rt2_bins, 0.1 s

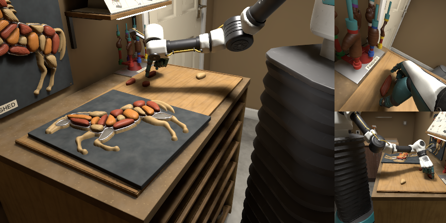R 355 -672 37, 22 -16 -96, -59 -81 0, 56, tips 15 -1 124, 15 96 125, 6 44 74, -10 40 66, -21 39 60. Base. Camera 526 513 471, -17 -86 -47, -98 20 -1

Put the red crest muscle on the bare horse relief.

0 128 129 127 128 128 128 106 128 128 128 128 128 128 128 128 128 128 128 128 128 128 128 128 128 128
